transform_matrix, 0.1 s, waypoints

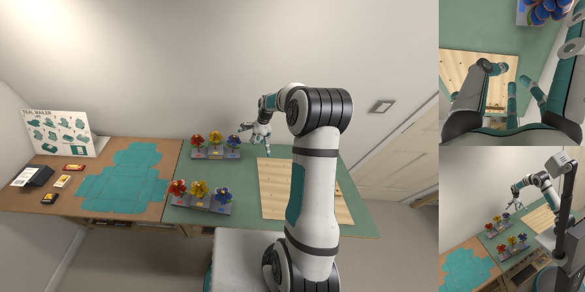R 650 18 205, 0 1 -100, 67 -75 0, 31, tips 0 -23 147, 113 -37 129, 14 19 147, -14 19 147, -112 -36 131. Base. Camera 20 192 894, 64 4 -76, 7 -100 0
matrix: 0.745 0.667 0.000 0.650 0.667 -0.745 0.006 0.018 0.004 -0.005 -1.000 0.205; gripper: 0.031; thumb: 0.000 -0.023 0.147; index: 0.113 -0.037 0.129; middle: 0.014 0.019 0.147; ring: -0.014 0.019 0.147; little: -0.112 -0.036 0.131
base: 0.000 0.000 0.000

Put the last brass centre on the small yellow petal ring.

matrix: 0.638 0.770 -0.001 0.643 0.770 -0.638 -0.003 -0.037 -0.003 0.001 -1.000 0.190; middle: 0.014 0.020 0.147; little: -0.113 -0.037 0.130
